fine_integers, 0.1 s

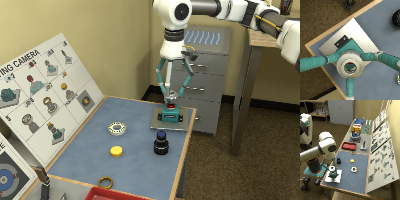R 448 -309 107, 0 0 -100, 89 46 0, 43, tips 0 -28 199, 24 14 199, -25 14 199. Base. Camera 319 485 582, 21 -82 -52, -97 -25 0
44796,-30908,10659,-16345,-26804,-70,4305,0,-2750,19903,2411,1402,19936,-2458,1418,19918,0,0,0

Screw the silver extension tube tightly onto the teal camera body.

44815,-30884,10509,-16367,-26778,-25,2856,0,-1424,19590,692,333,19431,-722,360,19357,3,-7,-1
